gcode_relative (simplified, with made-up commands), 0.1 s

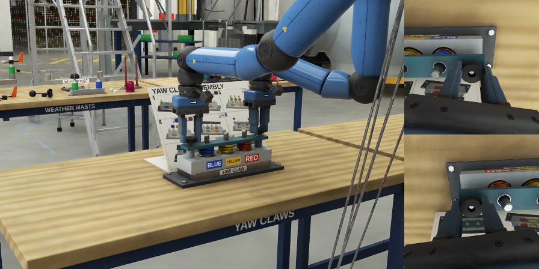R 360 -307 126, 0 0 -100, 61 79 0, 34. L 538 -135 125, 0 0 -100, 84 54 0, 34. Base. Camera 211 1254 463, 20 -95 -22, -98 -21 1

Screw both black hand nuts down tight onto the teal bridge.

T1 G91 G1 X0.0 Y0.0 Z0.0 A0.0 B0.0 C-11.8 S0.4
T2 G91 G1 X0.4 Y0.1 Z-0.1 A0.0 B0.0 C-12.3 S24.3
